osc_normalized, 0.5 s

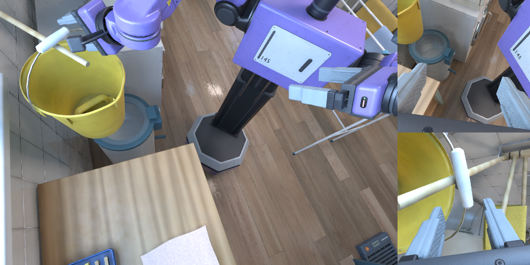R 477 -510 1282, 2 -85 -53, -3 -53 85, 51. L 395 11 1382, -35 -65 -68, -87 50 -3, 94. Camera 746 -135 1663, -44 -2 -90, -42 89 18

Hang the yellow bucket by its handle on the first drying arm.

[-0.024, 0.632, 0.022, -0.002, -0.004, 0.002, -0.35, 0.000, 0.000, 0.000, 0.000, 0.000, 0.000, -1.00]
